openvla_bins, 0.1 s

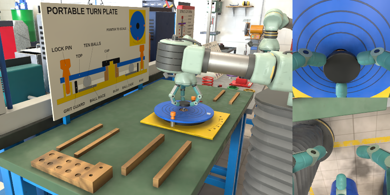R 598 -145 1272, 0 95 31, 92 -12 37, 54, tips 0 -35 147, 30 17 147, -30 17 147. L 159 29 1067, -1 95 31, 0 -31 95, 50, tips 0 34 136, 28 -16 133, -28 -16 133. Base. Camera 424, 1 -95 -31

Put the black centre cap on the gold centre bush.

128 128 128 128 128 128 97 128 128 128 128 128 128 128 128 128 128 128 128 128 128 128 62 128 128 128 128 128 128 128 128 128 128 128 128
